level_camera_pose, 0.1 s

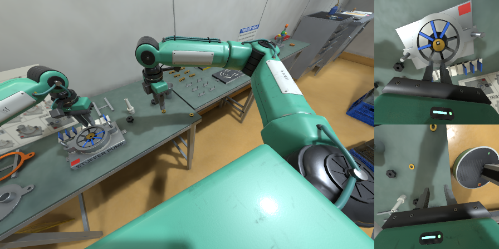R -119 361 417, 0 100 1, 60 0 -80, 38. L -431 419 356, 0 100 -1, -99 0 -16, 18. Base. Camera 522, 0 77 64, 100 0 0
R470590354500600501560500420038 L392605339500600499401500484018 B500500500

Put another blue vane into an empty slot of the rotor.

L391606349500600500405500469018
